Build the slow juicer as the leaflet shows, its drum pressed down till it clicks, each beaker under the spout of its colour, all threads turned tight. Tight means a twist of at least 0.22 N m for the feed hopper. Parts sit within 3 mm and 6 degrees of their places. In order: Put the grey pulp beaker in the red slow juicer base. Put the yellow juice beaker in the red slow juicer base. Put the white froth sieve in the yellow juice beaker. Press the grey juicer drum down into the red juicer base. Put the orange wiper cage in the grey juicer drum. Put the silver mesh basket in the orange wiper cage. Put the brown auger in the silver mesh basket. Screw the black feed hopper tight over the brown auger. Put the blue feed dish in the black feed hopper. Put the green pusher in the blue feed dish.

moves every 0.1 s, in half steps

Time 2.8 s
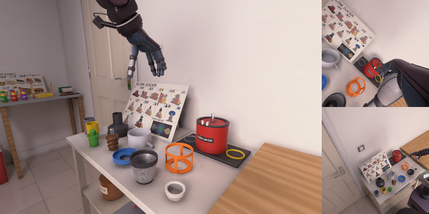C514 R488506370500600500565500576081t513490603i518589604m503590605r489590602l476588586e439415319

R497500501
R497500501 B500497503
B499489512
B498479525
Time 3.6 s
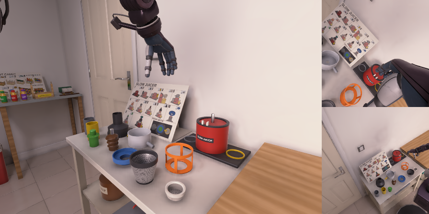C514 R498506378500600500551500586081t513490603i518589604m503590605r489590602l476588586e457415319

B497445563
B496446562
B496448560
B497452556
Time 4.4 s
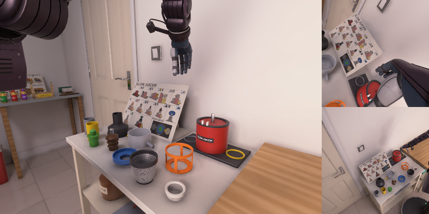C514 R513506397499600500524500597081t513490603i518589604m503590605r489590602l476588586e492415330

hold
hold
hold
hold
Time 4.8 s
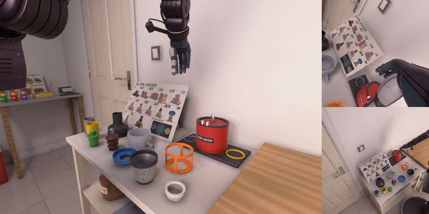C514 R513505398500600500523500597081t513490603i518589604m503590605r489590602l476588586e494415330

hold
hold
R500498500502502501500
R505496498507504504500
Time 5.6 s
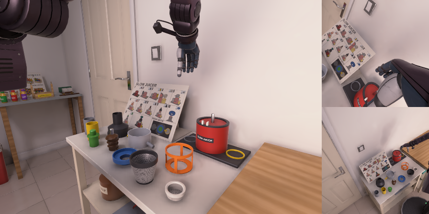C514 R519506397493599516535488593081t513490603i518589604m503590605r489590602l476588586e499420322

R534516490528522516500
R532526494530524520500e547580439
R526538502529526522500e549596444
R515554510527526523500e549608458
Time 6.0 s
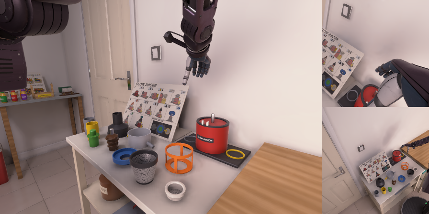C514 R525512397483591539554476581081t513490603i518589604m503590605r489590602l476588586e509436310

R500568522523524525500e546618472
R483576538520520526500e541626494
R458582555515514528500e536626518
R434582572509506527500e530624542
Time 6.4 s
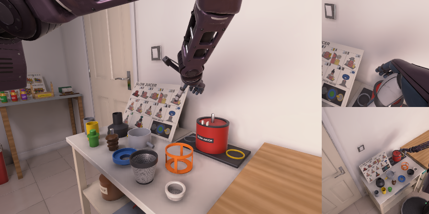C514 R520529406471580553568478570081t513490603i518589604m503590605r489590602l476588586e518463308

R408578588501500525500
R383568597496492521500e513608590
R362556598493482514500e501588608
R347536597490474506500e492560626
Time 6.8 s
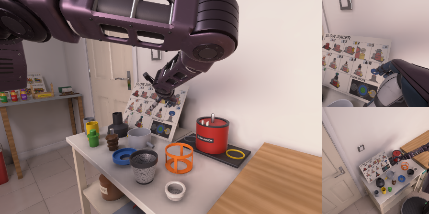C514 R493543427456577546564490577081t513490603i518589604m503590605r489590602l476588586e520486327

R339524586487468500500e481538634
R344510573485464490500e472514634
R349502558484460483500e463492634
R362496542484460474500e457474624
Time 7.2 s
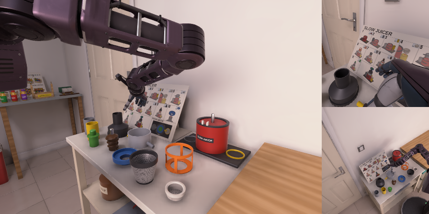C514 R460546441453585524540496592081t513490603i518589604m503590605r489590602l476588586e514490356

R381490527487460469500e449462613
R401488517489462465500e447448599
R426488509490468463500e446444584
R444488505491472461500e446442571
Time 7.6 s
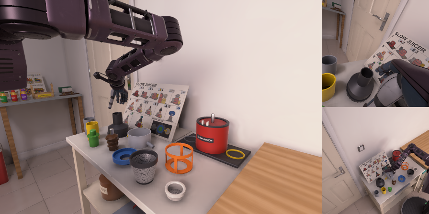C514 R442544444474596506514497599081t513490603i518589604m503590605r489590602l476588586e503480378

R461488502493476465500e451448556
R472488502494480468500
R482488500496484473500e464462531
R487492498498488479500e470468523
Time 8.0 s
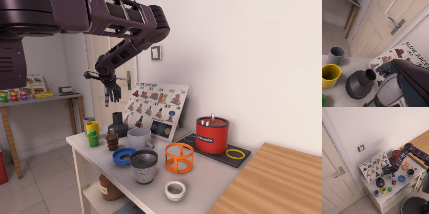C514 R437542444495600500499500600081t513490603i518589604m503590605r489590602l476588586e493470388

R494494499498494486500e479476514
R496496500499496493500
hold
hold
hold
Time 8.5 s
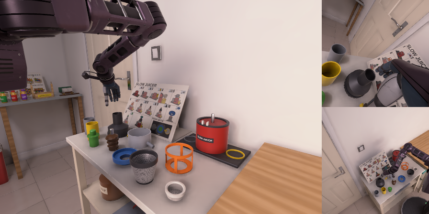C514 R437542444500600500496500600081t513490603i518589604m503590605r489590602l476588586e491467390

hold
R496498498
R495498497
hold
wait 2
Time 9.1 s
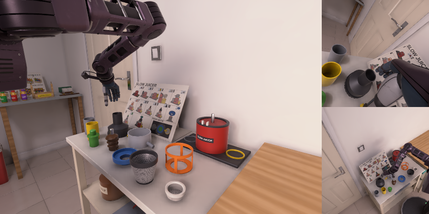C514 R437541444500600500496500600081t513490603i518589604m503590605r489590602l476588586e490467390

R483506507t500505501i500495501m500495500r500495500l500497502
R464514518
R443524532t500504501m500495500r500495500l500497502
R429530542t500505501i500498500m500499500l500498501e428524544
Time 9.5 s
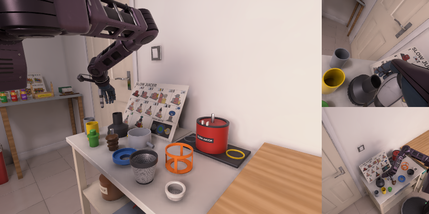C514 R428545449500600499496501600077t513494604i518584605m503585605r490585602l476585588e484470394

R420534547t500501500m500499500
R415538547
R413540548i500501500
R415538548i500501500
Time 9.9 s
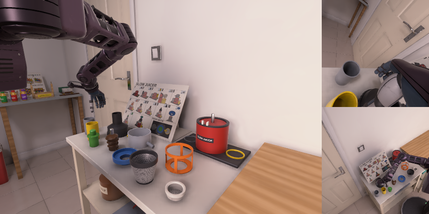C514 R413553458500600499497501600076t513495604i518583605m503584605r490584602l476584588e466478402

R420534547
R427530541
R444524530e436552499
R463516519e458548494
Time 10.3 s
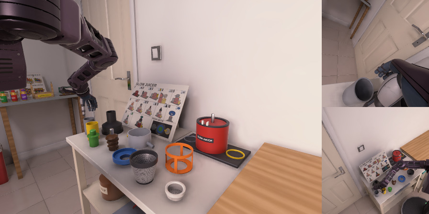C514 R397560467500600499497501600076t513495604i518584605m503584605r490584602l476584588e448489404

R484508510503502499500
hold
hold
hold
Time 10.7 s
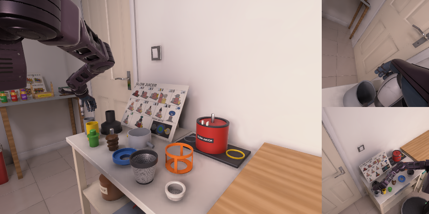C514 R396560468500600500497500600076t513495604i518584605m503584605r490584602l476584588e445492404

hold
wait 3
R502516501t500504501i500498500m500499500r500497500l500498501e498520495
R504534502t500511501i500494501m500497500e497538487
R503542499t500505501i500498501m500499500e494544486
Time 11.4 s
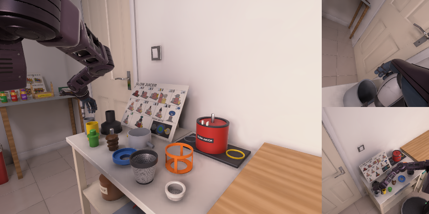C514 R396564469500600500497500600071t513499605i518582605m503583605r490582602l476582589e444496403

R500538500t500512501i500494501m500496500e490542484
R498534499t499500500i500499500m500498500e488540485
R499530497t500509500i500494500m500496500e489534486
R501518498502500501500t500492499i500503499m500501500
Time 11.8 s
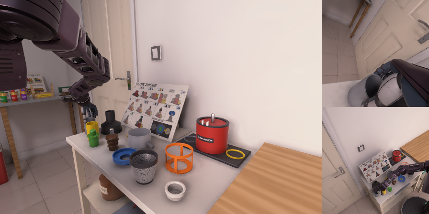C514 R396572469500600500497500600060t513506606i518577606m503580605r490581602l476582589e442504400

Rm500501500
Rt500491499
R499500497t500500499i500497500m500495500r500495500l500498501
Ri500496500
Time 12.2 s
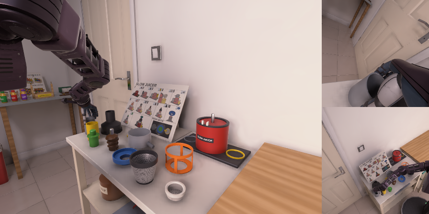C514 R396572469500600500497500600068t513499605i518580606m503580605r490581602l476582589e442505399

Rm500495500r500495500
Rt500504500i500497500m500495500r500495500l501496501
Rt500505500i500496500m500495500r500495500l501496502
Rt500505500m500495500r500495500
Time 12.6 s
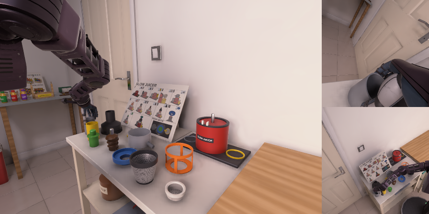C514 R396573469500600500497500600057t513504605i518574606m504573605r490574602l477577591e442505399

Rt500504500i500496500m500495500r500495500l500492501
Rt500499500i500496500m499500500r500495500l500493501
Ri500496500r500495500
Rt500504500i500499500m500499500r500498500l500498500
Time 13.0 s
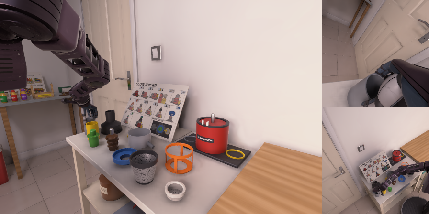C514 R396573469500600500497500600055t513504605i518571606m503572605r490569602l477570592e442505399

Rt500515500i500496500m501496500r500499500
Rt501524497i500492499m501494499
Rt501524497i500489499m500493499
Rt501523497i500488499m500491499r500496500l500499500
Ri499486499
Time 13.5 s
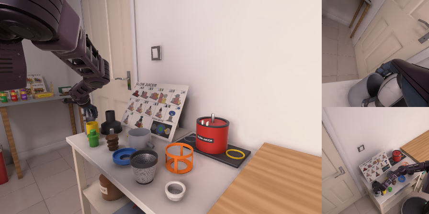C514 R396573469500600500497500600051t513508605i518572605m503572605r490568602l477568592e442505399

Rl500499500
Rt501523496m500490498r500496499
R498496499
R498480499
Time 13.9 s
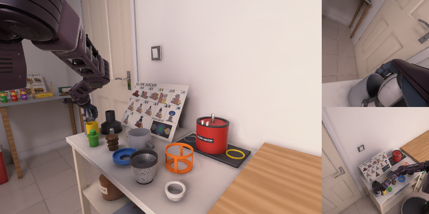C514 R396572469500600500497500600051t514507605i517571605m503571605r489566602l477567592e442505399

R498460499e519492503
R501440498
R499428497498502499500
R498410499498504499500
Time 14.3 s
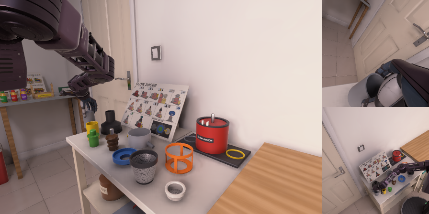C514 R397561469500600500498500600051t514507605i517570605m503571605r489566602l477567592e447501401

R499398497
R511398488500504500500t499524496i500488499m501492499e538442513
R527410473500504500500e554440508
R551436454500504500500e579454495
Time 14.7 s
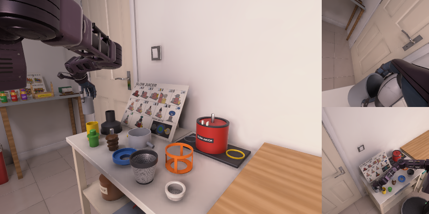C514 R399540466500600500501500600051t513507605i518571605m503571605r489566602l477567592e455489403

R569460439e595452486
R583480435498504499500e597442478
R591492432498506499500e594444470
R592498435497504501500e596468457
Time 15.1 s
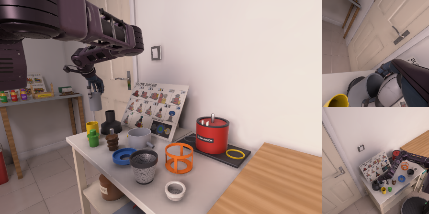C514 R416535453500600501504499600051t513508605i518571605m503571605r489566602l477567592e475478399

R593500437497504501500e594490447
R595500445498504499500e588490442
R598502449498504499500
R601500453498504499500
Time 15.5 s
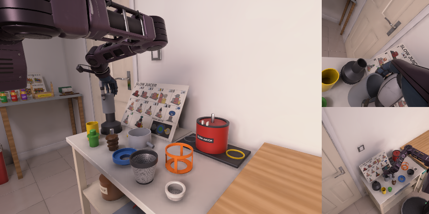C514 R437535442499600501506499600051t513508605i518571605m503571605r489566602l477567592e495476386

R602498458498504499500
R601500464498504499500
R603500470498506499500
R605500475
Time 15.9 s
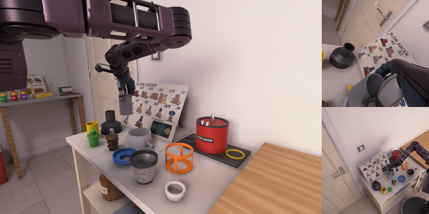C514 R460535434500600500510500600051t513508605i518571605m503571605r489566602l477567592e510476369

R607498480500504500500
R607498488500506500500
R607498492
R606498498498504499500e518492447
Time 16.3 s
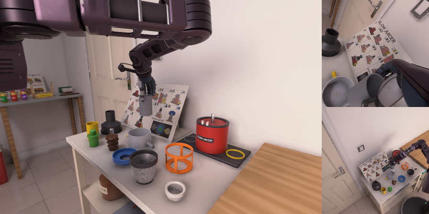C514 R483534431499600500513500599051t513508605i518571605m503571605r489566602l477567592e517476353

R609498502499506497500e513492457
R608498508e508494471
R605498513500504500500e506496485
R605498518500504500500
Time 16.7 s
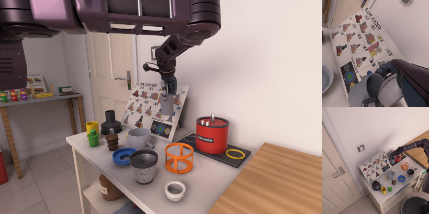C514 R507534433499600499516501599051t513508605i518571605m503571605r489566602l477567592e519474346

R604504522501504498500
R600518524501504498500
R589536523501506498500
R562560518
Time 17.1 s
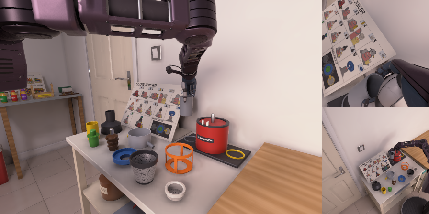C514 R529538438499600500519501598051t513508605i518571605m503571605r489566602l477567592e518477351

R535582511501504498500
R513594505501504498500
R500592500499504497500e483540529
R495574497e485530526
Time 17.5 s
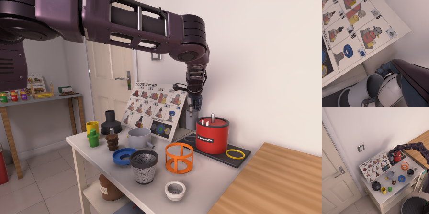C514 R534557439500600499522501598051t513508605i518571605m503571605r489566602l477567592e514486358

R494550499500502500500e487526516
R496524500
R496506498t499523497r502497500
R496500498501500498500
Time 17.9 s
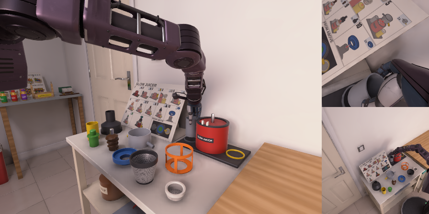C514 R534564440499600500523501597051t513507605i518571605m503571605r489566602l477567592e513489360

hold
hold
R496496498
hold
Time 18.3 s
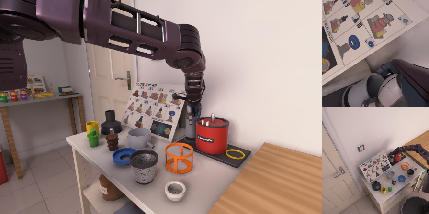C514 R534564439500600500523500597051t512507605i518570606m503571605r490567602l477567592e513489360

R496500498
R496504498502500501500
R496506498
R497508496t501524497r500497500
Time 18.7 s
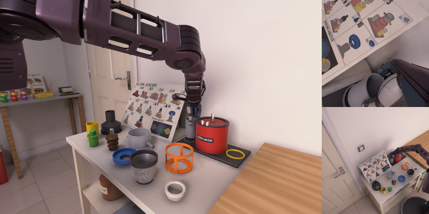C514 R534565439499600500523500597051t512507605i518570606m503571605r490567602l477567592e513490360

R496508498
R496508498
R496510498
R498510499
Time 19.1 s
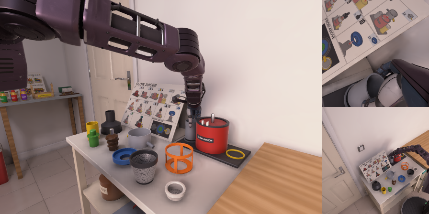C514 R534567439500600500523500597051t512507605i518570606m503571605r490567602l477567592e512492360

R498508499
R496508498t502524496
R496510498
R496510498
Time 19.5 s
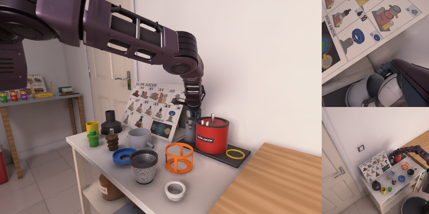C514 R534570439500600501523499597051t513507605i518570606m503571605r490566602l477567592e511493361

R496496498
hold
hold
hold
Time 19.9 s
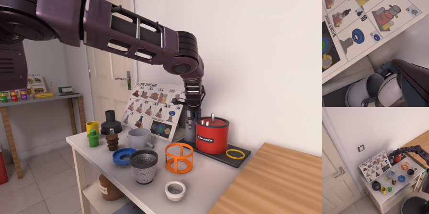C514 R534570439499600500523500597051t513507605i518570606m503571605r490566602l477567592e511493361

hold
hold
R498498499t500514499i499493500m500495500r500498500
Rt500502500i500499500m500499500r500499500
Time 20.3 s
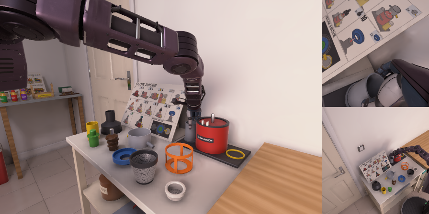C514 R534570439500600500523500597052t513507605i518571606m503572606r490567603l477567592e511493361

Rt500498500i500502500m500502500r500502500l500502500
Rt500496500i500504500m500504500r500504500l500503500
Rt500492500i500508500m500508500r500512500l500508499
Rt499490500i500509500m500508500r500514500l500510498
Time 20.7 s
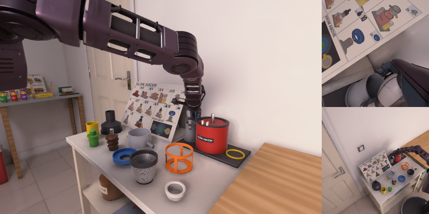C514 R534570439500600500523500597064t513501605i518577606m503577606r490574603l477573592e511493361

Rt499494500i500506500m500505500r500510499
Rt499499500l500505499
Rl500503499
Rl500502499
hold
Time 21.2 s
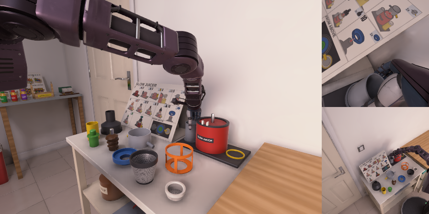C514 R534570439500600500523500597070t513498605i518581606m503581606r490581602l477580590e511493361

hold
hold
Rl499503499
R496498498
R495498497
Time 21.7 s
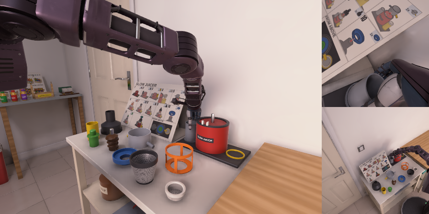C514 R534570439499600500523500597070t512498605i518581606m503581606r490581602l477580590e511493361

hold
hold
R498478499
R498456499t500497500i500503500m500503500r500503500l500503499
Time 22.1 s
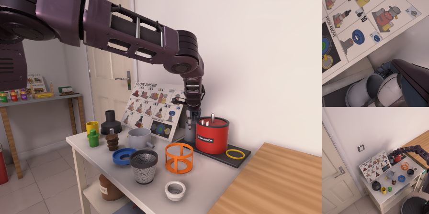C514 R533569439499600500523500597070t512498605i518581606m503581606r490581602l476581589e512492360

R496436498
R495424497
R488416494
R475418487
